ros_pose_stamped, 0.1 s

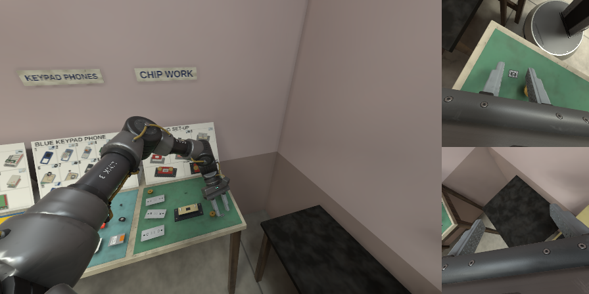R 478 -417 292, 71 25 -66, 19 -97 -16, 110. L 550 216 32, -29 -46 -84, -85 53 0, 37. Base. Camera 133 36 609, 79 35 -50, 41 -91 0
right_pose: {position: {x: 0.4782, y: -0.4170, z: 0.2925}, orientation: {x: -0.910, y: -0.057, z: -0.395, w: 0.114}}
right_gripper: {position: 0.1100}
left_pose: {position: {x: 0.5505, y: 0.2157, z: 0.0324}, orientation: {x: 0.463, y: -0.840, z: 0.139, w: 0.247}}
left_gripper: {position: 0.0370}
base: {forward: 0.0000, left: 0.0000, turn_left: 0.000}

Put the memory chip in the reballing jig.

right_pose: {position: {x: 0.4785, y: -0.4168, z: 0.2924}, orientation: {x: -0.910, y: -0.057, z: -0.395, w: 0.113}}
left_pose: {position: {x: 0.5501, y: 0.2158, z: 0.0207}, orientation: {x: 0.458, y: -0.830, z: 0.157, w: 0.278}}
left_gripper: {position: 0.0230}
